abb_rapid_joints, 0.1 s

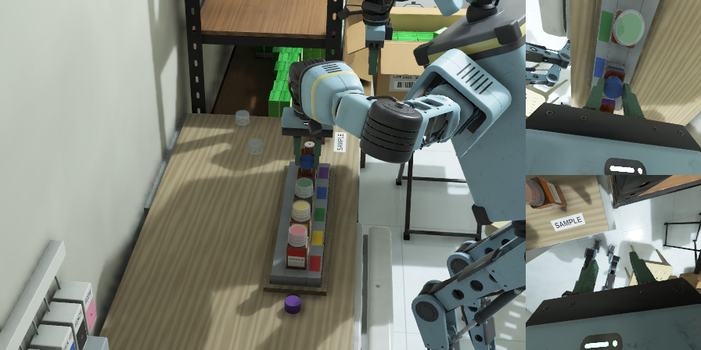R joints 139 15 -91 106 -69 89 -119, 398 -4 180, -1 0 -100, 50 -86 0, 56. L joints 56 110 -22 133 108 -84 153, 316 426 136, -1 1 -100, 87 50 0, 31. Torso joints 386. Base. Camera -514 1706 1102, 50 -67 -55, -80 -59 -1
T_ROB_R: MoveAbsJ [139.4,15.3,-90.8,106.4,-69.0,89.0,-119.4], vmax, fine, tool0;
T_ROB_R: g_MoveTo 56.2;
T_ROB_L: MoveAbsJ [56.1,109.7,-21.8,132.6,107.5,-83.9,152.9], vmax, fine, tool0;
T_ROB_L: g_MoveTo 31.1;
Set_torso [385.8];
Set_base [0.0,0.0,0.0];

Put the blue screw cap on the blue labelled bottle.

T_ROB_L: MoveAbsJ [56.0,109.6,-22.3,132.7,107.1,-83.5,153.0], vmax, fine, tool0;
T_ROB_L: g_MoveTo 24.8;
Set_base [-0.1,0.0,0.0];
